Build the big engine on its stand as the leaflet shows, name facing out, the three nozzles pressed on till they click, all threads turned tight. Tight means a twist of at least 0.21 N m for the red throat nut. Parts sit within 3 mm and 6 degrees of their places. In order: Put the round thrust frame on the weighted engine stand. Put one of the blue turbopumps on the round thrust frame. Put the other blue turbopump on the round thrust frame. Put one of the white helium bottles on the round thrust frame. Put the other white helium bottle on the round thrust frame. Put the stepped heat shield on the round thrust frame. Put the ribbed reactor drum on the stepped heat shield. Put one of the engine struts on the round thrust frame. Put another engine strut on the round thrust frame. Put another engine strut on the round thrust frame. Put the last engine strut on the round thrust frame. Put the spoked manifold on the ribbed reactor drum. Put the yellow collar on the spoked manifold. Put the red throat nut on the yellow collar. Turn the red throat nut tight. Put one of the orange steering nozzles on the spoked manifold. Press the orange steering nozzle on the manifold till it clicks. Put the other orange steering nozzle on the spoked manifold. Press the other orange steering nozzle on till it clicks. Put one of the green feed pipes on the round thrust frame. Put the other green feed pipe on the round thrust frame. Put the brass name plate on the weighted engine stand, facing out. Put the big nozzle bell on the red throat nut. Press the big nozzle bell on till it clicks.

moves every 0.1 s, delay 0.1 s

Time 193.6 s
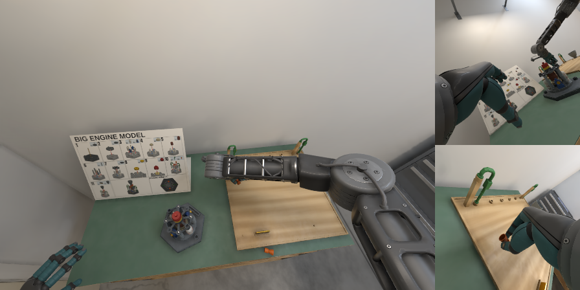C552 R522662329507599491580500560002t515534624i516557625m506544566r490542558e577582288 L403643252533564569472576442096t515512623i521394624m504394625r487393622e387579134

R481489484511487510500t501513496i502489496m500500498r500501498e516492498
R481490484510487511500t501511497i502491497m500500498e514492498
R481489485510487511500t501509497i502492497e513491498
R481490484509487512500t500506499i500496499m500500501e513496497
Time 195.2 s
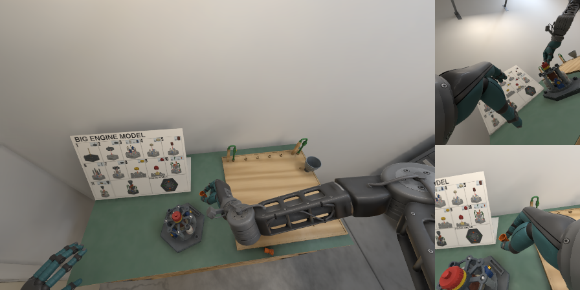C552 R488645306434574512518500598001t516534625i516557626m506544567r490542559e601581282 L403643252533564569472576442096t515512623i521394624m504394625r487393622e387579134

R480491487501486516500t501506498e515523488
R481493487501487516500t501507498e516532485
R481497487500487515500t501508498i501492498m500501499r500500499e512538483
R482501489500488514500t500509497i501491497m500501498r500501498e508537483
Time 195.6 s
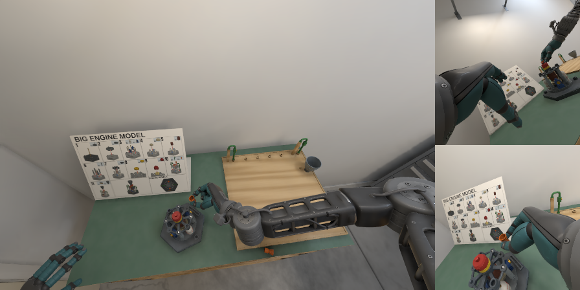C552 R481641301420560501501500600001t516534624i516557626m506544567r490542559e606589277 L403643252533564569472576442096t515512623i521394624m504394625r487393622e387579134

R486504492499491511500t501510497i502490497m500501497e504532485
R491506495499494507500t501511496i502489496r500501498e502523489
R496505497500497504500t501510497i502490497m500500498
R499503499t501506498i501494498
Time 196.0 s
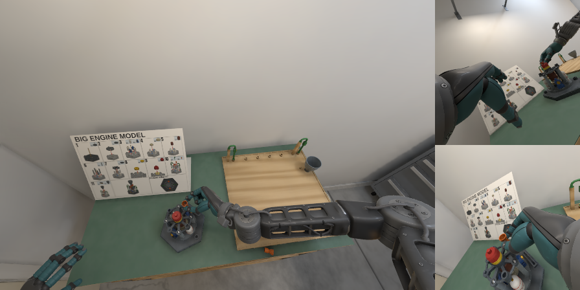C552 R475642296413547488487500599001t516534624i516557626m506545564r490543557e608601272 L403643252533565569472576442096t515512623i521394624m504394625r487393622e387579134

Rt500505499i500495499m500500501r500499501
Rm500499502r500499502
Rm500499503r500499502
Rt501506498r500500502
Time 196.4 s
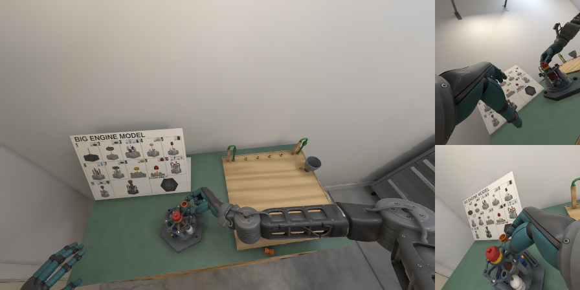C552 R475642296412546488487500599002t515534624i516557626m507544565r490542558e608603271 L403643252533564569472576442096t515512623i521394624m504394625r487393622e387579134

R500501500501500501500
R500503501502500502500
R500506501
R500508501502500501500e501513492
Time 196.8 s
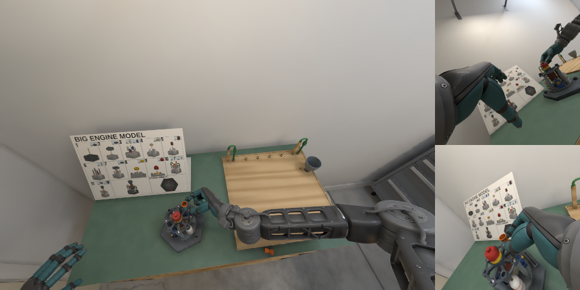C552 R475643296411545489487498599001t516534624i516557626m507544566r490542559e608604270 L403643252533564569472576442096t515512623i521394624m504394625r487393622e387579134

R500508500e501515491
R500509500e501514491
R500506500
R500504501
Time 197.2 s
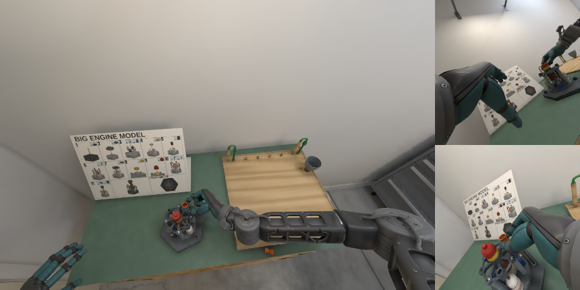C552 R475646297411545490487496599001t516534624i516557626m507544566r490542559e609609267 L403643252533565569472576442096t515512623i521394624m504394625r487393622e387579134

hold
hold
hold
R500499500t500503499i501497499
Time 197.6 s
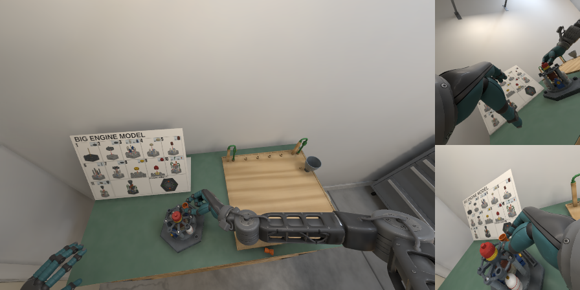C552 R475647297411545490487496599001t516534624i516557626m507544566r490542559e609610266 L403643252533564569472576442096t515512623i521394624m504394625r487393622e387579134

Rt499500500i500499500
R499499500t500498500i500502500
Rt500496500i499504500
Rt500491500i499513499m500500502r500499502
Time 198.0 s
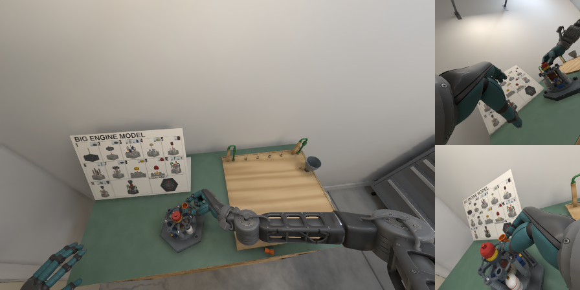C552 R475647297411545490487496599003t516532624i516558626m507544566r490542559e609610267 L403643252533564569472576442096t515512623i521394624m504394625r487393622e387579134

R500499500i499510499m500501503r500499504
R500496500t500497500m500501504r500499505
R500490500t499501500i500501500r500499504
R500479500i500499500m500500502
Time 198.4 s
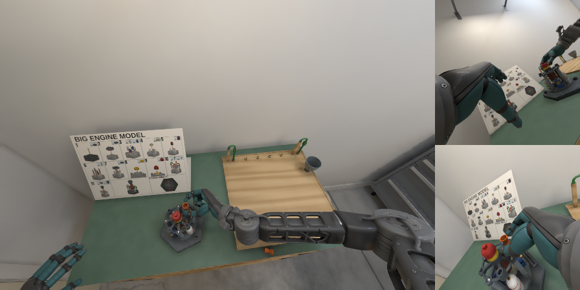C552 R475646297411545490487496599017t516525624i515569625m507545570r490541564e609610267 L403643252533564569472576442096t515512623i521394624m504394625r487393622e387579134

R500470500500499498500m500500502e502476512
R500470501501498494500r500500501e500466518
R499477501501497490500m500500502e496461521
R498487500502496486500
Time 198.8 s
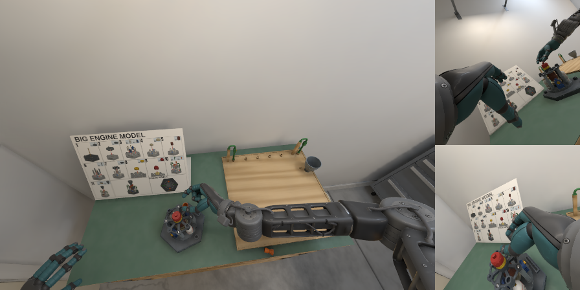C552 R475636297414549489485496599015t515526624i515568625m507545572r490540566e609602271 L403643252533564569472576442096t515512623i521394624m504394625r487393622e387579134

R497495500502495484500
R497500500503494482500m499499501
R497501500503494482500
R498500500504494482500e478460516
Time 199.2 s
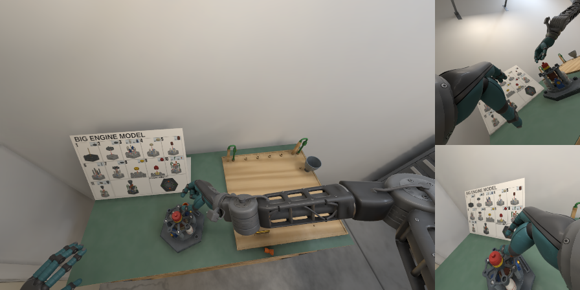C552 R474634297427567485478497597015t515526624i515568625m506544574r490540566e605587279 L403643252533564569472576442096t515512623i521394624m504394625r487393622e387579134

R498501500504495482500
R498501501505495481500
R497501500505495482500
R497501499505494482500
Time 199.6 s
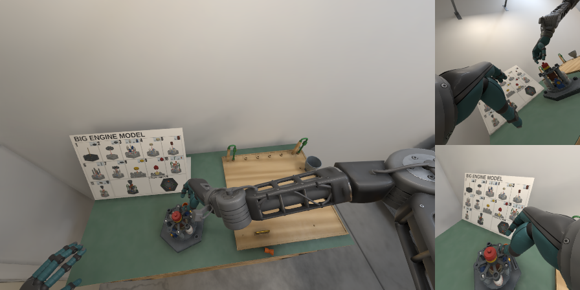C552 R474634297445582485471498596014t515526624i515568625m506543574r490540566e596572284 L403643252533564569472576442096t515512623i521394624m504394625r487393622e387579134

R497501499505494482500
R497501499505495482500e469471505
R496501499506495483500
R496501499507495483500
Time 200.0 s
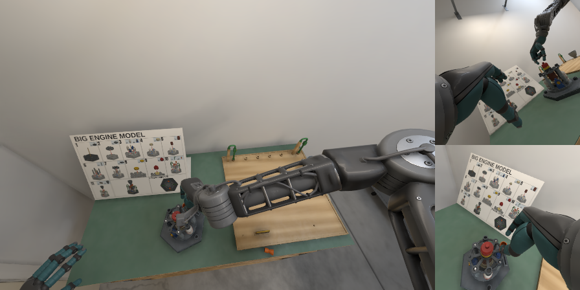C552 R473636296470595489463499593014t515526624i515568625m506543574r490540566e585562287 L403643252533564569472576442096t515512623i521394624m504394625r487393622e387579134

R497502499507494483500
R497503499506495484500
R497506499506496486500
R498507499504497491500
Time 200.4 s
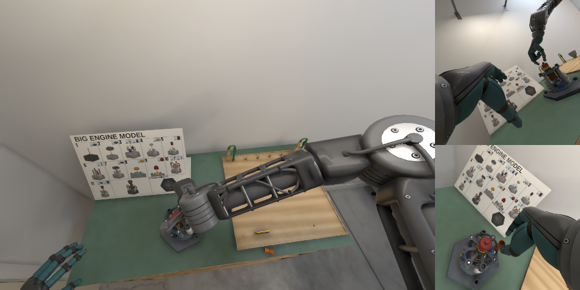C552 R473637296493600497456500590014t515526624i515568625m506543574r490540566e573554287 L403643252533564569472576442096t515512623i521394624m504394625r487393622e387579134

R499506499502498495500
R500504500
R500502500501500499500
hold
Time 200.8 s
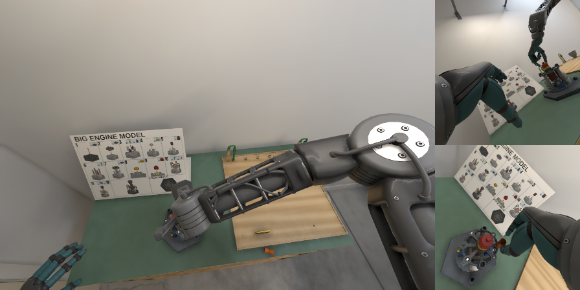C552 R473639296500600499454500589014t515526624i515568625m506543574r490540566e568554287 L403643252533564569472576442096t515512623i521394624m504394625r487393622e387579134

hold
Rt500506500i500494500
Rt501506499i501492499
Rt503525491i504476491m500500498r500500498
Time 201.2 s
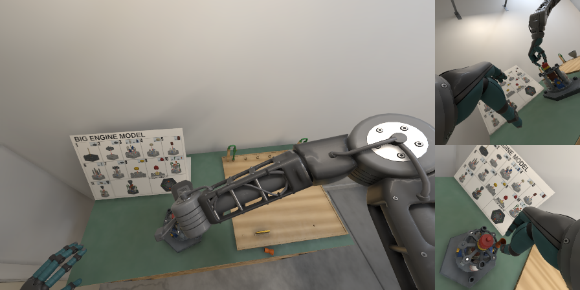C552 R473639296500600500454500589010t515529624i515565625m506543574r490540566e567554287 L403643252533564569472576442096t515512623i521394624m504394625r487393622e387579134

Rt500503500i500496500m500500501r500500501
Rr500500501
Rt499494503i499505503r500500501
Rt500501501i500500501
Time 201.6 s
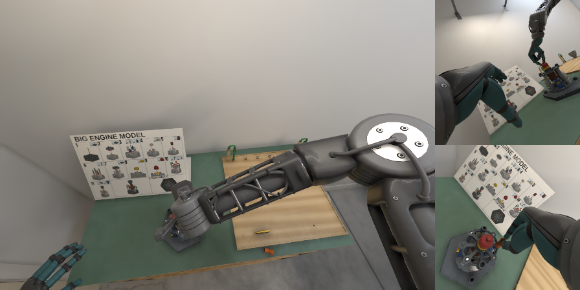C552 R473639296500600500454500589001t515535624i516558625m506543574r490540566e567554287 L403643252533564569472576442096t515512623i521394624m504394625r487393622e387579134

Rt502522492i504479491m500500498r500500498
Rt500502500i500499500m500500499r500500499
Rt501514495i502487495m500500498r500500499
Rt499495502i499506502m500500501r500500501
R500502499t499496502i499505502
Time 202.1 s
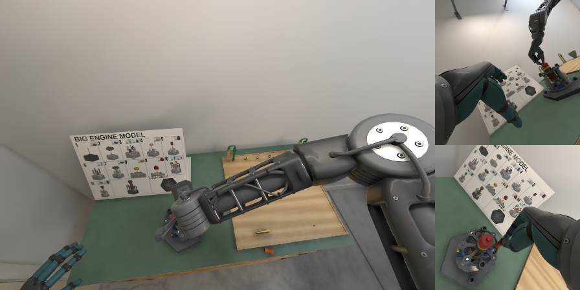C552 R473639296500600500454500589000t515541623i517552624m506543573r490540565e567554287 L403643252533564569472576442096t515512623i521394624m504394625r487393622e387579134

R500505498t500496501e497500500
R500509497e498502501
R501510498
R503514497
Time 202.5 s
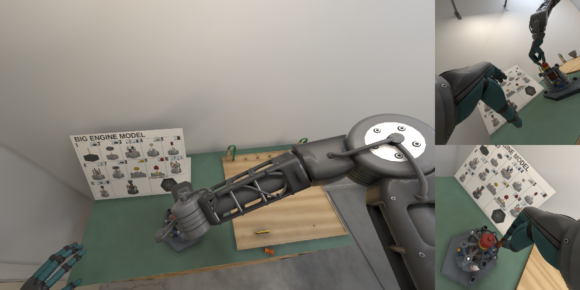C552 R473640296500600500454500589000t515537624i516557626m506543574r490540566e567554287 L403643252533564569472576442096t515512623i521394624m504394625r487393622e387579134

R504517495i500501500e503516503
R505520495e505522504
R505522494i500502500e505523504
hold
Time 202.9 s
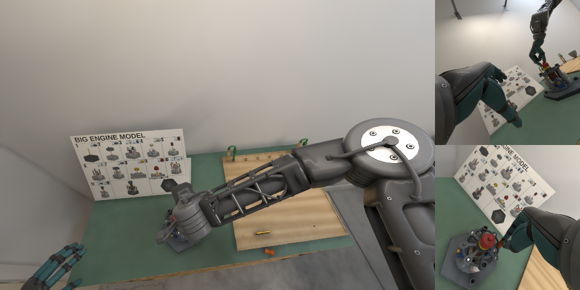C552 R473641296498600501454498589000t515537624i516555625m506543574r490540566e568557288 L403643253533564569472577442096t515512623i521394624m504394625r487393622e387579134

Rt501503499i501496499m500500499
Rt502513496i502487496m500500497r500500498
Rt504524490i505476489r500500497
R505522494t505533483i507468481m500500497r500500497
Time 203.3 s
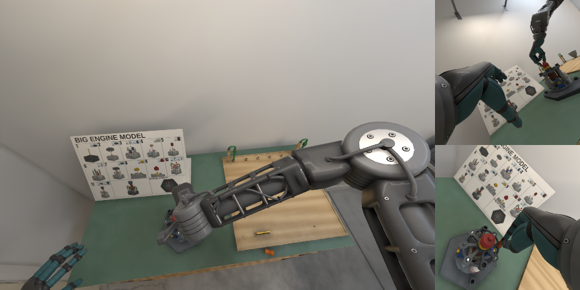C552 R473642296498600502454498589000t515539623i516555625m506544573r490540565e569559288 L403643253533564569472577442096t515512623i521394624m504394625r487393622e387580134

R505523494t504530486i506471484m500500497r500500497
R505526493t504526488i505474487m500500497r500500497
R501501498500500500500t503522490i504478489m500500497r500500497
Rm500500497r500500497
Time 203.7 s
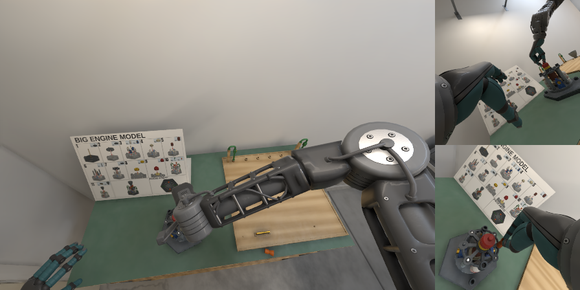C552 R473642296498600502454498589000t515539623i516555625m506544569r490540561e569559288 L403643253533564569472577442096t515512623i521394624m504394625r487393622e387579134

Rm500500497r500501497
Rm500500497
R499502498
Rm500500498r500501499
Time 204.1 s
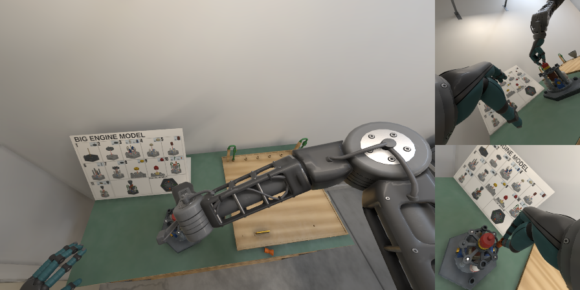C552 R473641296498600502454497589000t515539623i517555625m506544565r490541557e569559288 L403643252533564569472576442096t515512623i521394624m504394625r487393622e387579134

R499500498499499500500t503518492i503481491m500500499r500501500
R498498497497499499500t501505498i500494497m500499503r500499504
R498496498t501491501i499508500m500499508r500499505
Rt501486502i499512501m500500506r500499506
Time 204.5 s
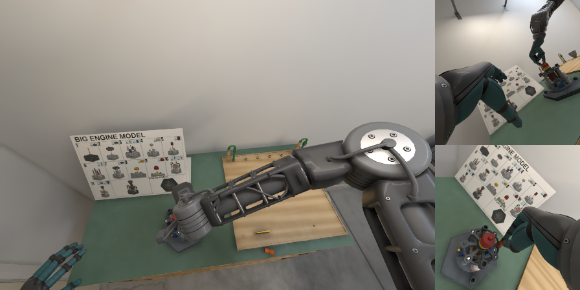C552 R473641296499600500453500588000t514540623i516556625m506543566r490541559e569559288 L403643252533564569472576442096t515512623i521394624m504394625r487393622e387579134

Ri499513501m500500503r500499506
Ri499507501m500500502 L500501500
R501501500m500500502r500500502
R500502500m500500502
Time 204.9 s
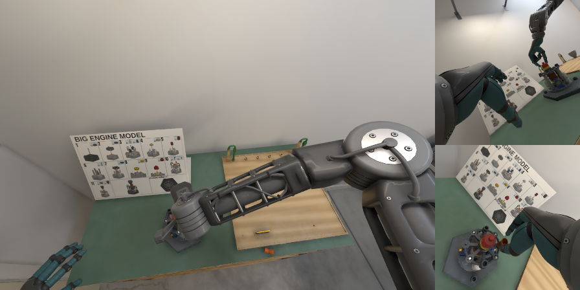C552 R472640295499600500453500588014t515526625i515568626m506543572r490540566e569559288 L403643252533564569472576442096t515512623i521394624m504394625r487393622e387579134

R500506500i500499500m500501502
R500509500
R500510500e495501500
R500508500e496501500
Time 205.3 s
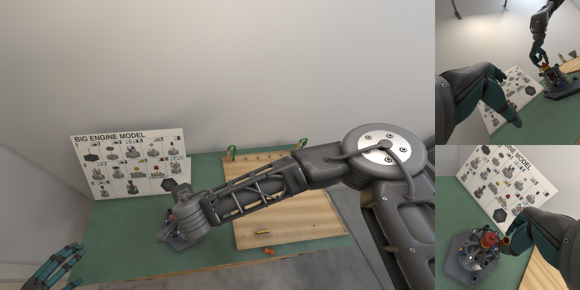C552 R472642295499600499453500588015t515526625i515568626m506544574r490540566e569560289 L403643252533564569472576442096t515512623i521394624m504394625r487393622e387579134

hold
hold
hold
R500501500t500507500i500494500
hold
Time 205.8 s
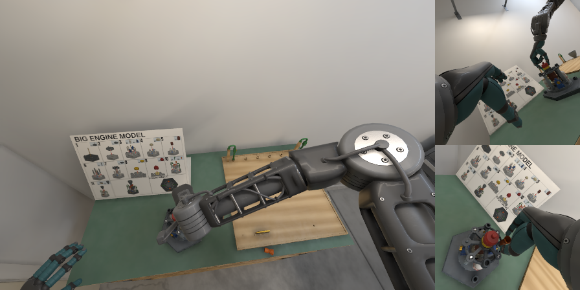C552 R472644295499600500453500588015t515526625i515568626m506544574r490540566e568560289 L403643252533564569472576442096t515512623i521394624m504394625r487393622e387579134

Rt500506500i500493500
Rt500506500i501493500
Rt500506499i500498499
Rt500502499i501495499
